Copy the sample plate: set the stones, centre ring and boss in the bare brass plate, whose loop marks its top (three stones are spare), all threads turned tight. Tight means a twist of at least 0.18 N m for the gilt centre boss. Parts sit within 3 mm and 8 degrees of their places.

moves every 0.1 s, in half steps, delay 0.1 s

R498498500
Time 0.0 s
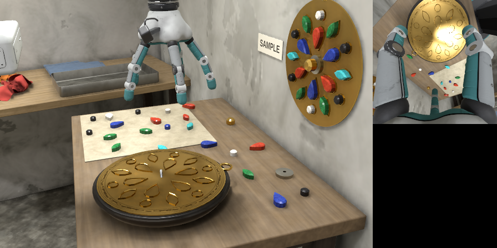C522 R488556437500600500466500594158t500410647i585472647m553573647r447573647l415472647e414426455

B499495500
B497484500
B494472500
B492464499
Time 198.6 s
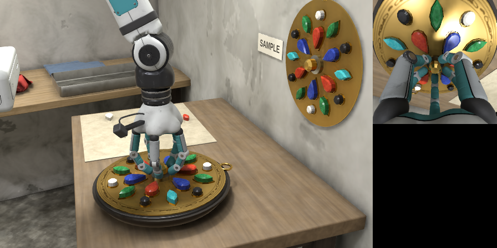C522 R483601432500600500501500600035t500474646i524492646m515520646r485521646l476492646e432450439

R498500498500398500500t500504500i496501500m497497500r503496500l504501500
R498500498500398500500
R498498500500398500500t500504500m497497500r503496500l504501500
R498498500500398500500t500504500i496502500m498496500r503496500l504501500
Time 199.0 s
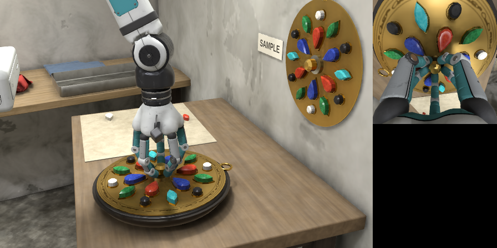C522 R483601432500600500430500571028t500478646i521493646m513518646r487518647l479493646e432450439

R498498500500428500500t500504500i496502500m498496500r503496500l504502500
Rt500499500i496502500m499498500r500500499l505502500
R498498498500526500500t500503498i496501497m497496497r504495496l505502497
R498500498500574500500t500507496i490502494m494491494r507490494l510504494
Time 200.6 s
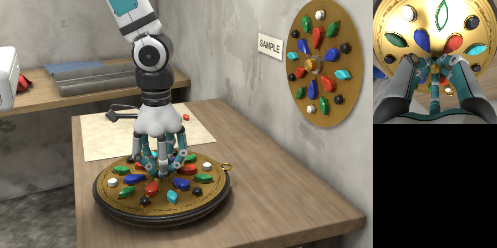C522 R483601432500600500592500540022t500481646i519494646m511515646r489516646l482494646e432450439

R498496500500602500500
R498496500500604500500
R498496498500604500500
R498496498500602500500
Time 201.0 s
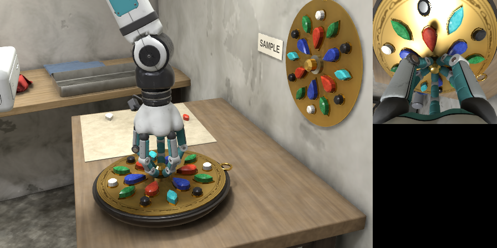C522 R483601432500600500593500463022t500481646i518494646m511515646r489515646l482493646e432450439

R498496498500602500500
R498496500500602498500
R498496500500604498500
R498496500500604500500
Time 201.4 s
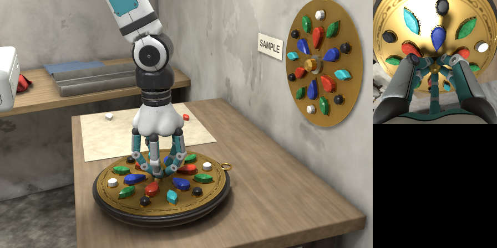C522 R483601432500600500539500408022t500481646i518494646m511515646r489515646l482493646e432450439

R498496500500602500500
R498496500500602500500
R498496500500602500500
R498496500500602498500
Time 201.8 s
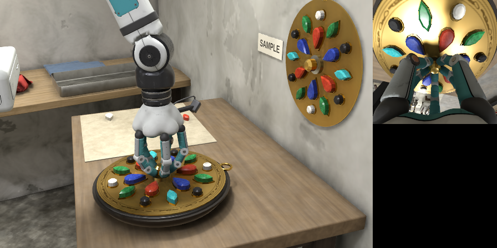C522 R483601432500600500471500404022t500481646i518494646m511515646r489515646l482493646e432450439

R498496500500604498500
R500496500500604500500t500505498i492502497m495494497r504493497l508503496
R500496500500602500500t500501500i499500500m499499500r500499500l501500500
R498496500500586500500t500499500i501500500m500501500r500500499l500499500
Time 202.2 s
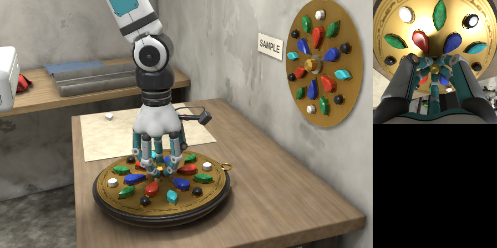C522 R483601432500600500411500454023t500481646i518494646m511516646r488516646l482493646e432450439

R498496500500546500500m500500499r500500499l500499499
Rt500499499i501500499m500501499r500500499l499499499
Rr499500499
Rt500497500i503499500m501502500r498502500l497499500
Ri502499500m501502499r498502500
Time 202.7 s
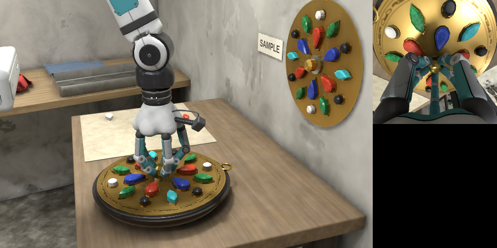C522 R483601432500600500400500492027t500479646i520493646m512517646r487517646l480493646e432450439

R498500498500484500500m501501500
R498500498500444500500i501500500m501502500r499502500l498500500
R498500498500410500500t500499500m502502500
R498500500500398500500i501500501m501501501
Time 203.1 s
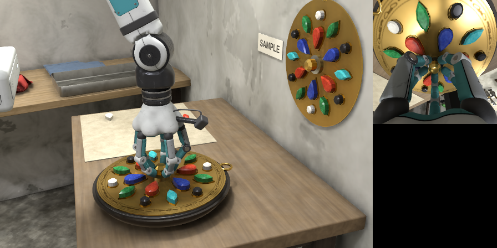C522 R483601432500600500404500473032t500476646i522493646m513519646r486519646l477492646e432450439

R498500500500398500500i501499501m501501501l499500501
R498498500500398500500
R498498500502396500500
R498498498502396500500
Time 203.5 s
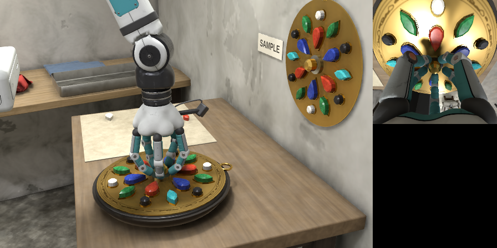C522 R483601432500600499443500418034t500475646i524492647m515521647r485520646l476492646e432450439

R498498498500398500500
R498498500500398500500
R500498500500396500500
R500498500500396500500
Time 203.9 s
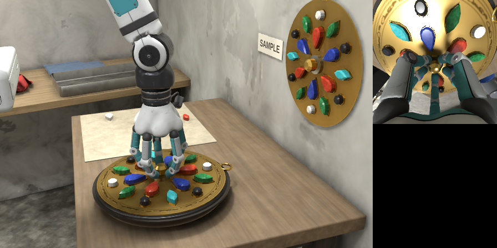C522 R483601432500600500529500404034t500475646i524492647m515521647r485520646l476492647e432450439

R498500500500398500500i501500500
R498500500500398500500
R498498498500398500500
R498498498500398500500
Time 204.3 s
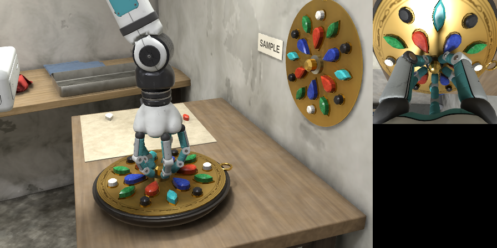C522 R483601432500600500589500454034t500475646i524492647m515521647r485520646l476492647e432450439

R498498500500396500500
R498498500500396500500
R498498500500398500500
R498498500500398500500
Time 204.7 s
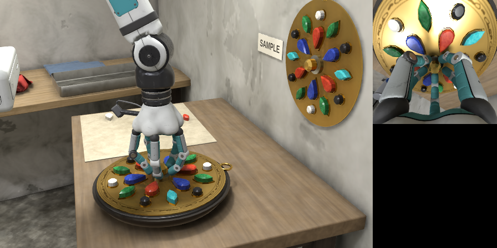C522 R483601432500600500595500531034t500475646i524492647m515521647r485520646l476492647e432450439

R498498500500398500500
R498498498500398500500
R500500498500396500500t500502501i497501500m498497500r501498501l503501500
R500500500500396500500t500504501i495502500m497496500r502497501l505502500
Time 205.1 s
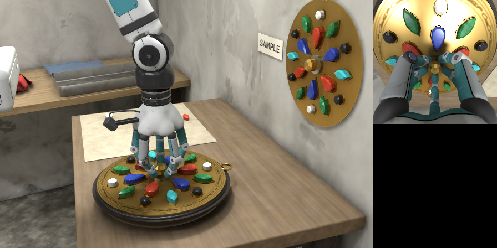C522 R483601432500600500545500589034t500475646i524492647m515521647r485520646l476492647e432450439

R498498500500398500500t500504500i495502500m497495500r503496500l505502500
R496498500500398498500t500506500i495502500m497495500r504495500l506502500
R498498500500414498500t500505500i494502500m497495500r504495500l506502500
R498498498500454500500t500500499i499500499m500499499r504495499l501501499
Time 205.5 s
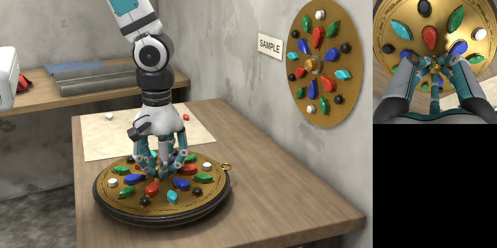C522 R483601432500600500467500594025t500480647i520494647m512517647r488517647l480493647e432450439

R498498498500502500500t500506496i491502495m494492494r505493495l509504494
R498500500500554500500t500512493i483505490m489484489r510486489l518506489
R498498498500588500500t500518490i476508484m485478484r514479483l526508483
R498496498500600500500i477509485m485480485r513480485l525507485
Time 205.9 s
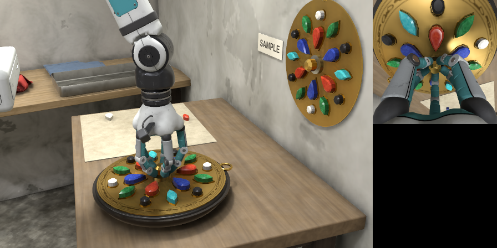C522 R483601432500600500466500594022t500481646i518493647m511516647r489516647l481494647e432450439

R498496498500600500500
R498496500500600500500t500516491
R498496500500600500500
R498496500500600500500
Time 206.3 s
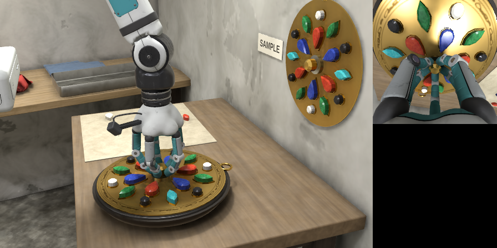C522 R483601432500600500541500591021t500482646i518494646m511516646r490516646l482494647e432450439

R498496500500600500500
R500496498500600500500
R500496498500600500500
R498496500500600498500
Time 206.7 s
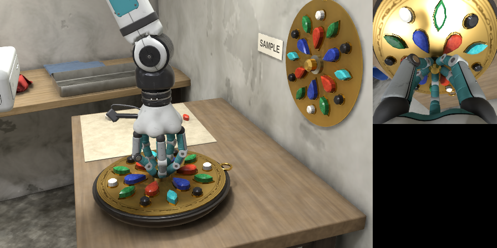C522 R483601432500600500593500537021t500482646i518494646m511516646r490515646l482494647e432450439

R498496500500600498500i478510486r512479485l524506485
R500496498502600500500
R500496498502600500500
R498496498500600498500
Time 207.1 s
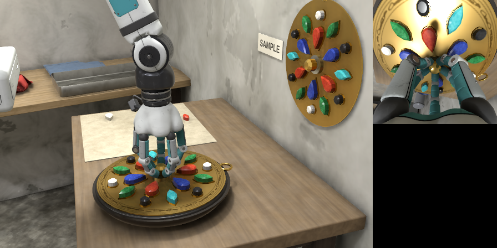C522 R483601432500600500592500462021t500482646i518494646m511516646r489515646l482494647e432450439

R498496498500600498500
R500496500500596500500
R500496498500588500500
R498496498500580500500
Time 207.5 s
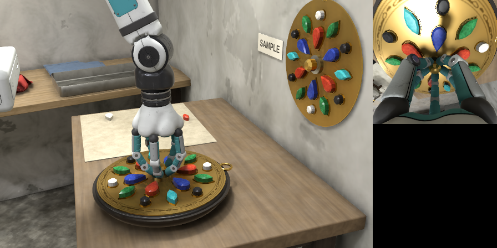C522 R483601432500600500540500409021t500482646i518494646m511516646r489515646l482494647e432450439

R498496498500574500500
R500496498500566500500i478511485r511479485
R500496498500558498500
R498496498500554498500i479513485r510477485l525505484
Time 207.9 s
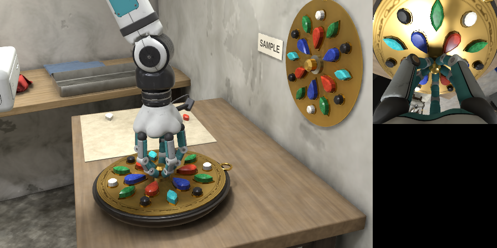C522 R483601432500600500485500401021t500482646i517492646m512514646r491516646l482495647e432451439

R500496498500550500500i480515485r509477485l525503485
R500496498500544500500
R500496498500540500500i480516485m482483486r507475485l525501485
R498496498500530500500
